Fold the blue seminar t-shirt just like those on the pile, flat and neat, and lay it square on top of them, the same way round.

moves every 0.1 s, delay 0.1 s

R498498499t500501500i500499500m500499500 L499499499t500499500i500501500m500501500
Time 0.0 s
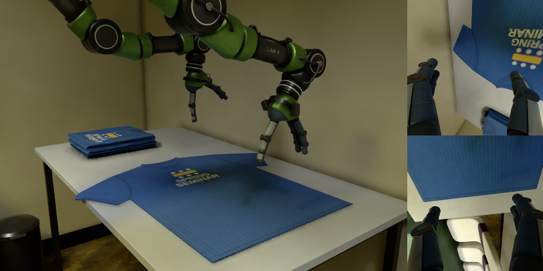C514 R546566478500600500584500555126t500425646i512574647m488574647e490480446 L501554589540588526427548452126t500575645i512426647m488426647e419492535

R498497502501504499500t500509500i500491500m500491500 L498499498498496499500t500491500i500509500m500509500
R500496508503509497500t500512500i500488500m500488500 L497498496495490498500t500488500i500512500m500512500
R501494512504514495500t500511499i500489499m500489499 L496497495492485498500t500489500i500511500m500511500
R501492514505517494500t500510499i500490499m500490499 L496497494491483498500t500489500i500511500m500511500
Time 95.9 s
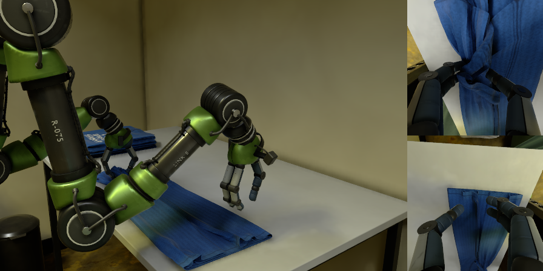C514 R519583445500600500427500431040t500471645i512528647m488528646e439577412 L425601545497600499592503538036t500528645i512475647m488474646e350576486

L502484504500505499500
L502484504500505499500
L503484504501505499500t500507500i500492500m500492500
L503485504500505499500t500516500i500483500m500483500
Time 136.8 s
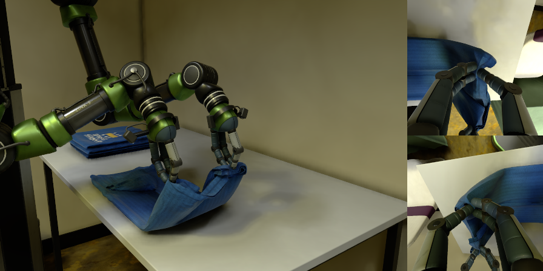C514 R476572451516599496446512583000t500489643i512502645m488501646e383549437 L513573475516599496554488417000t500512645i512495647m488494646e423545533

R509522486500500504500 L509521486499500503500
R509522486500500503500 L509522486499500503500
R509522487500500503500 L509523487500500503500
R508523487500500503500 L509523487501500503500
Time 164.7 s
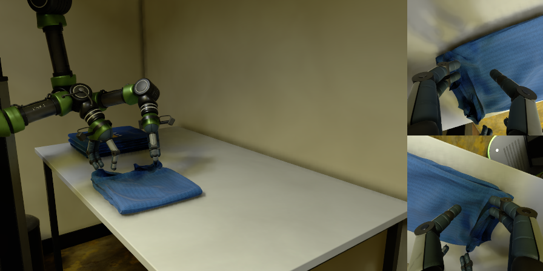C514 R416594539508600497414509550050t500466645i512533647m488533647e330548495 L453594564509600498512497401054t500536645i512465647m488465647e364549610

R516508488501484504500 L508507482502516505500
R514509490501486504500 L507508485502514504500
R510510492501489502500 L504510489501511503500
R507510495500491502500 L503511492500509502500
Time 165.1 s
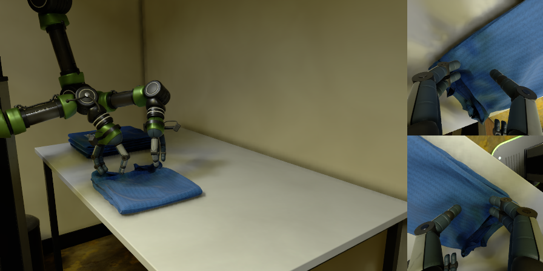C514 R422597535503600499405503532050t500466645i512533647m488533647e329548497 L456596558503600499492500400054t500536645i512465647m488465647e375547606

R504512497500493501500 L501512495500507502500
R503514498500495501500 L501514497500505501500
R501516498500497501500 L501516498500504501500
R501516499500498500500 L500516498
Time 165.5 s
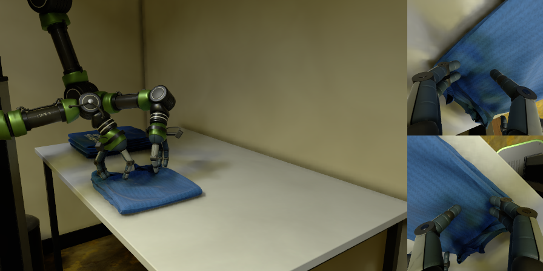C514 R424601533500600500403500522050t500466645i512533647m488533647e330548498 L457601555500600500482500402054t500536645i512465647m488465647e379545604

R500512499 L500511499
hold
hold
hold
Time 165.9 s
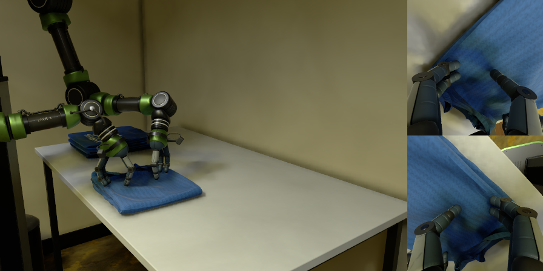C514 R424606533500600500402500521050t500466645i512533647m488533647e330548498 L458605555500600500480500402054t500536645i512465647m488465647e380545603

hold
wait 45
R496500505 L496501505
R493501510 L492502509
R490502514 L490503513
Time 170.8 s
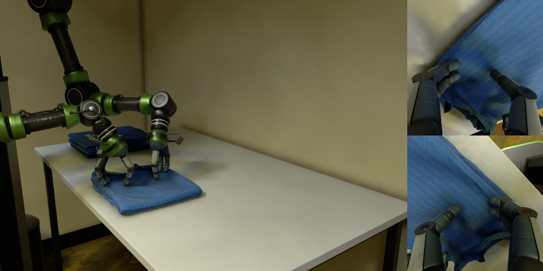C514 R424606534500600500402500521050t500466645i512533647m488533647e330548498 L457606556500600500480500402054t500536645i512465647m488465647e380545603

R489502514 L489502514
R489502514 L489501515
R489501514 L489501515
R490501515 L489501515
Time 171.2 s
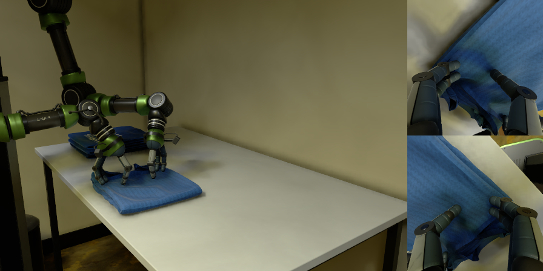C514 R420607539500600500402500521050t500466645i512533647m488533647e330548497 L453606561500600500480499402054t500536645i512465647m488465647e376546606

R489500515 L490500515
R489500515 L490500515
R489500515 L490500515
R489500515 L489500515
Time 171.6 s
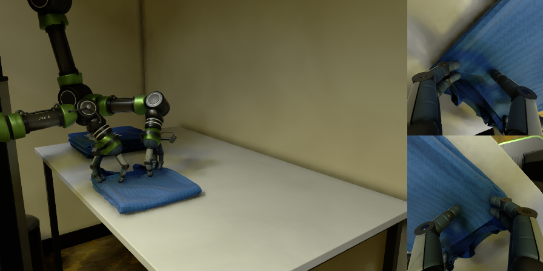C514 R417607544500600500402500521050t500466645i512533647m488533647e330548496 L450607566500600499480499402054t500536645i512465647m488465647e372547608

R489500515 L489500515
R488499515 L489500516
R488499515 L489500516
R488500515 L490499516
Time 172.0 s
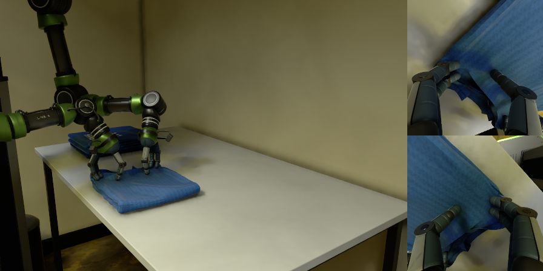C514 R413607549500600500402501521050t500466645i512533646m488533647e332548496 L447607572500600499480499402054t500536645i512465647m488465647e367548610

R489500514 L490499515
R492500510 L493499510
L496500505
R498500501
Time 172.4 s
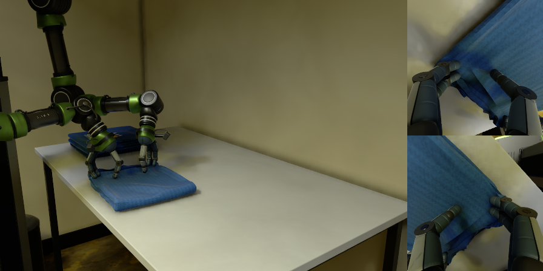C514 R410607554500600500402501521050t500466645i512533646m488532647e333549495 L444607576500600499480499402054t500536645i512465647m488465647e363549611

Li500499500
hold
Rm500501500 L499499500
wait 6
Li500498499
hold
Rm500501500
Li500499500
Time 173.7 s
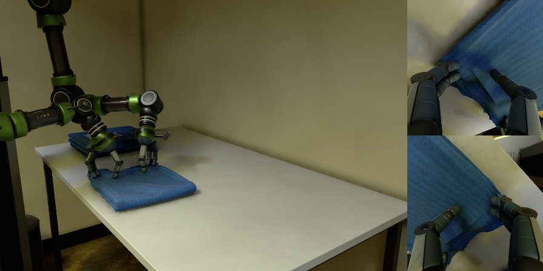C514 R410607554500600500402500521050t500466645i512533646m488533647e333549495 L444607576500600500480500402054t500536645i512465646m488465647e363549611

Li500501501
hold
R499497500 L499497500
R499492500 L499492501
R498487501 L498487501
R498485501 L498485501
R497485503 L497485502
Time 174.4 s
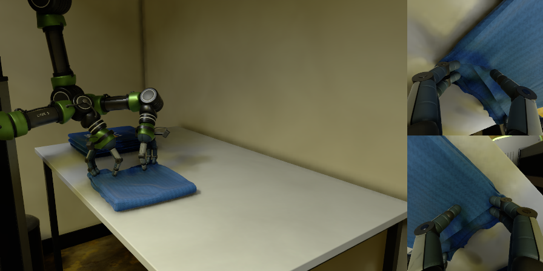C514 R410604554500600500402500521050t500466645i512533646m488533647e333549495 L444604577500600500480500402054t500536645i512465647m488465647e363549612

R496486505 L497486504
R495487507 L495487507
R493489510 L493488510
R493491510 L492490510
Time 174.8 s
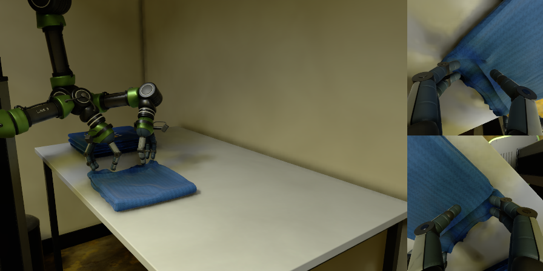C514 R409599556500600500402500521050t500466645i512533646m488533647e333549496 L443599578500600500480500402054t500536645i512465647m488465647e362549612

R494494507 L494494507
hold
hold
hold
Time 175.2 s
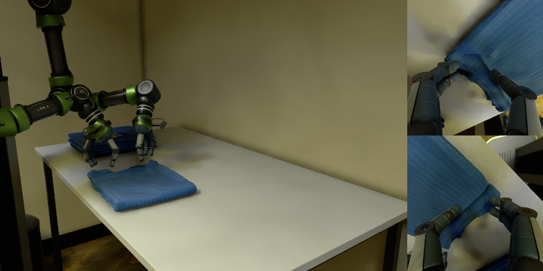C514 R407597558500600500402500521050t500466645i512533646m488533647e334549496 L441597581500600499480499402054t500536645i512465647m488465647e360549612

R499508501 L499508500
R499517502 L498517501
R498522502 L497522502
R498520502 L498520502
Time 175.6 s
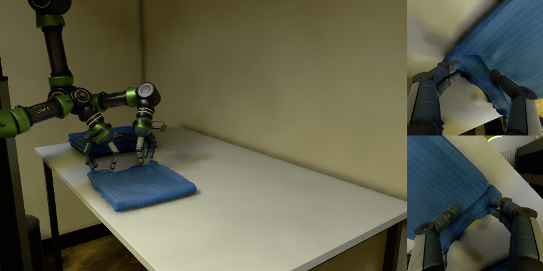C514 R407601559500600500402500521050t500466645i512533646m488533647e334549496 L441601581500600500480500402054t500536645i512465647m488465647e360549612

R498517502 L498517502
R498515502 L499515501
R499512501 L498512501
R499509501 L499509501
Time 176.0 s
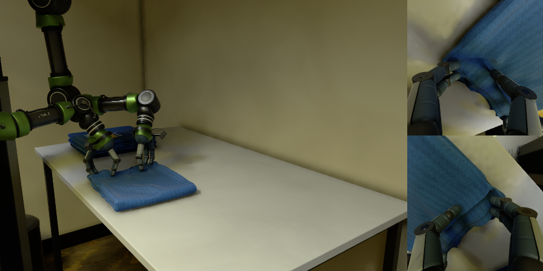C514 R407607559500600500402500521050t500466645i512533646m488533647e335549496 L441607581500600500480500402054t500536645i512465647m488465647e359549613

R499506501 L499506500
R499504501 L499504500
R499502500m500499500
hold
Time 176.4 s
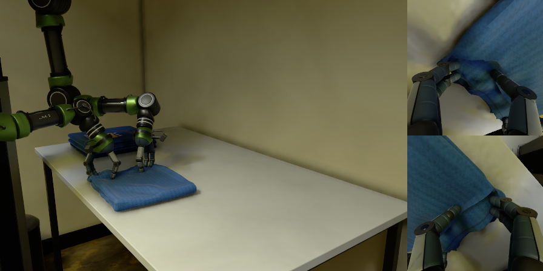C514 R407609560500600500402500521050t500466645i512533646m488533647e335549497 L441609582500600500480500402054t500536645i512465647m488465647e359549613

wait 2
Rt500501500 Li500499500
R499499500 L499498500m500499500
R499492500 L499492500
R499485499 L499485500
R499481499i500500501 L499480499500499500500
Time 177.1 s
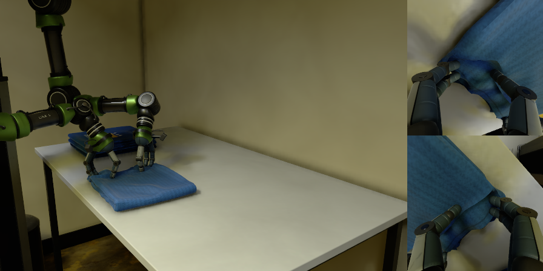C514 R407608560500600500402500521050t500466645i512533646m488533647e335549497 L441608582500600500480500402054t500536645i512465647m488465647e359549613

R500479498500501500500 L500478498
R501479496500503500500 L501478496500497500500
R504479492500505500500 L504478493500496500500
R508479485500508500500i500500499 L510478487500492500500
